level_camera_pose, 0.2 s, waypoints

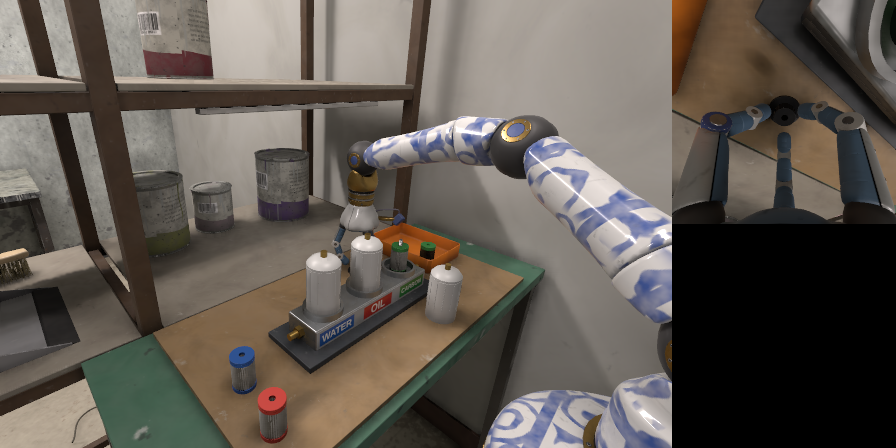R 64 417 775, -1 100 -1, -61 -1 -79, 37, tips 0 -26 146, 23 13 146, -23 14 146. Base. Camera 460, 1 38 92, 100 -3 0
R516604444499600499439499421037t500500500i500500500m500500500 B500500500

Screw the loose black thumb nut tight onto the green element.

R516607444499600499439499421029t500505500i497498500m504498500
